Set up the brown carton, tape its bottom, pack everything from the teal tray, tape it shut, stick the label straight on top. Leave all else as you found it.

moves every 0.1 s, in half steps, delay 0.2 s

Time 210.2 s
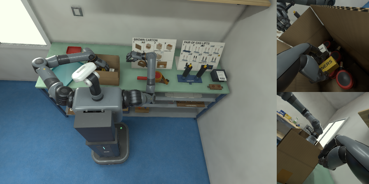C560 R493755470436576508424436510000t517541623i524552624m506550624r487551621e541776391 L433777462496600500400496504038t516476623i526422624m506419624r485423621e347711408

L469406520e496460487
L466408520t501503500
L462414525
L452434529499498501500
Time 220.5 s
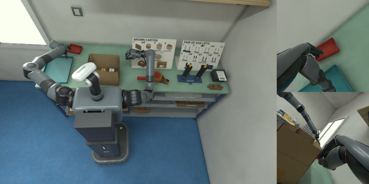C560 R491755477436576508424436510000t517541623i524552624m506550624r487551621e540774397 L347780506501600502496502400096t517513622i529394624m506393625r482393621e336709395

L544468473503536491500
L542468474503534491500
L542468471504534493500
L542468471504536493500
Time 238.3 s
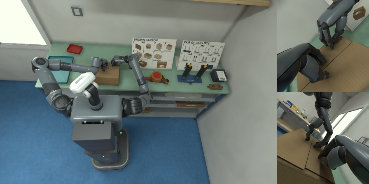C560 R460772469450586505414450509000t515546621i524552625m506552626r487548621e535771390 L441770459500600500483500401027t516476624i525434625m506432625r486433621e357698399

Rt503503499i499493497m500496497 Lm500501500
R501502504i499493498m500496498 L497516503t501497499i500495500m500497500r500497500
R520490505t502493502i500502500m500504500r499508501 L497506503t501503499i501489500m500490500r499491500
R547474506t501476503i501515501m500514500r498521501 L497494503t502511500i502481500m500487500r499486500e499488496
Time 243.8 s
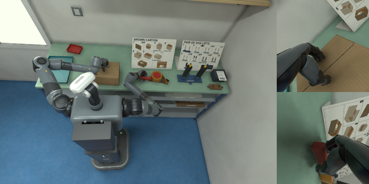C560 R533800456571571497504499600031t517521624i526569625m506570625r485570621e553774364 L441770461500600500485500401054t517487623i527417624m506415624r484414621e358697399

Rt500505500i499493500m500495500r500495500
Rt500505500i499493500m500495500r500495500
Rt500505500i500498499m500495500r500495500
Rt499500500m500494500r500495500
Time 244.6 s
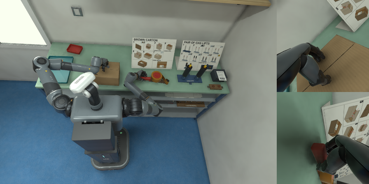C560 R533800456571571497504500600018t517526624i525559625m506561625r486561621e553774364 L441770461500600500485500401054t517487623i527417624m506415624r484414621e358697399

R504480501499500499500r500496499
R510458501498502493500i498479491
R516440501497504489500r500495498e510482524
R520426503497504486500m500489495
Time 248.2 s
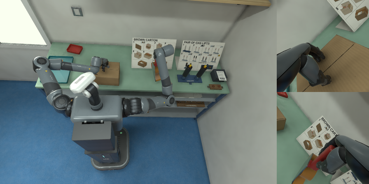C560 R547727456505600501465501594016t518528623i525560626m506561625r487554619e572741373 L441770461500600500485501401055t517488623i527417624m506415624r484414621e358697399

R418432507502472510500 L497518497
R418432507502472510500
R418432507503472508500e486448540
R421432507504472510500e482446541
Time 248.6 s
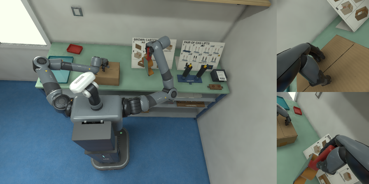C560 R529712457499600502446498584016t517528623i525560626m506562625r487553619e570730383 L441770461500600501485501401055t517488623i527417624m506415624r484414621e358697399

R421430507503472511500e471460550 L497520497
R418432507502472510500
R415438510502470510500
R412446510503470511500
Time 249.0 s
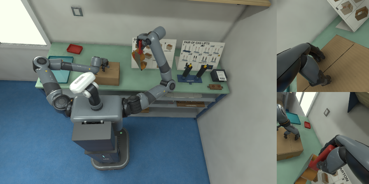C560 R511697458492600502430493571016t517528623i525560626m506562625r487553619e564719393 L441770461500600501485501401055t517488623i527417624m506416624r484414621e358697399

R410450510504468510500
R408454508504468510500
R405458508503468511500
R405458508503468511500
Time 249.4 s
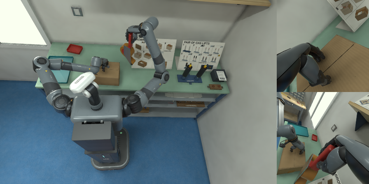C560 R488685460483599501414485549016t517528623i525560626m506562625r487553619e551713406 L441770461500600501485501401055t517488623i527417624m506415624r484414621e358697399

R407458510503468511500
R407458510503468511500
R407458510503468511500
R407460510503468511500
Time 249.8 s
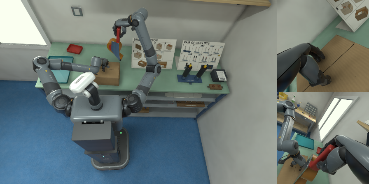C560 R467676461476597497406478525016t517528623i525560626m506562625r487553619e535706415 L441770461500600501485501401055t517488623i527417624m506416624r484414621e358697399

R405470508502472510500
R405484505502480507500
R405504503501490504500
R402520500501496501500
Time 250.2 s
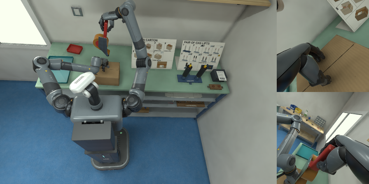C560 R446671462472596493404472507016t517529623i525560626m506562625r487553619e517698418 L441770461500600501485501401055t517488623i527417624m506415624r484414621e358697399

R402530500t505533487i498475489r500499500
R401532498501500499500
R402534497
R407536498
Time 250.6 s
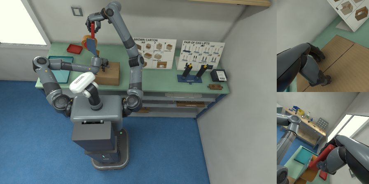C560 R427677461473596493404474506016t517528623i525560626m506562625r487553619e505698419 L441770461500600500485501401055t517488623i527417624m506416624r484414621e358697399

R415548498501502499500e466514498
R428562497500502497500
R439574497500500497500
R443582498501500496500
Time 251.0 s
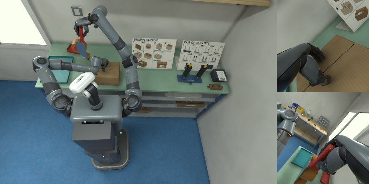C560 R407688460476597493403476506016t517529623i525560626m506562625r487552619e496701419 L441770461500600501484501401055t517488623i527417624m506415624r484414621e358697399

R448588496500500494500
R453590496500500494500
R463592500500502492500
R470592502500502489500
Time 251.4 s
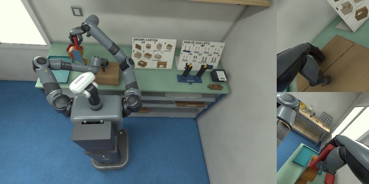C560 R395710458482598493402482506016t517529623i525560626m506562625r487552619e491710419 L441770461500600500484501401055t517488623i527417624m506415624r484414621e358697399

R479580502500500489500
R486560503501500490500
R493532504500500494500
R500508503
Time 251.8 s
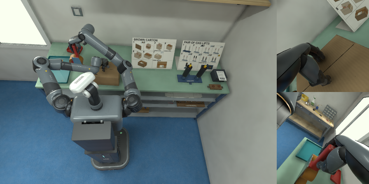C560 R391726458490599493401491506016t517529623i525560626m506562625r487552619e488717419 L441770461500600501484501401055t517488623i527417624m506415624r484414621e358697399

Rt504532487i498474488m500490496r500499500
hold
hold
hold
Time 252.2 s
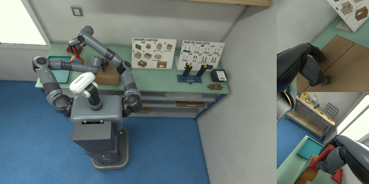C560 R391726458490599493401491506016t517529623i525560626m506562625r487552619e488717419 L441770461500600501484501401055t517488623i527417624m506415624r484414621e358697399

hold
R501498504
hold
hold
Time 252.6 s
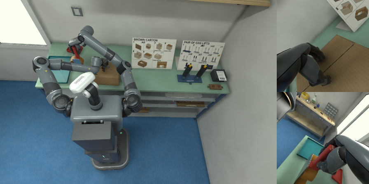C560 R391726458490599493401491506016t516529623i525560626m506562625r487551619e488717419 L441770461500600501484501401055t517488623i527417624m506415624r484414621e358697399

R500498503
hold
R507498501499500499500
R518500501498500493500
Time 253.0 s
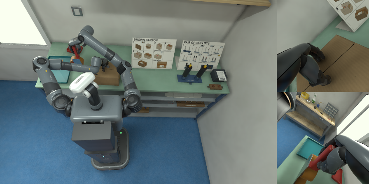C560 R391726459490599493401491506016t516529623i525560626m506562625r487551619e488717419 L441770461500600501484501401055t517488623i527417624m506415624r484414621e358697399

R533502501497500489500e517488505
R542502502494500486500
R544502504493500485500
R538502501494500486500t507533487i498475488r500499500
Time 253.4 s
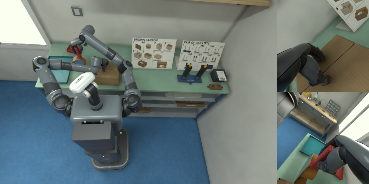C560 R397727458498600490400498507016t516528623i525559625m506562625r487551619e491715419 L441770461500600501484501401055t517488623i527417624m506415624r484414621e358698399

R527502501497500489500
hold
hold
hold
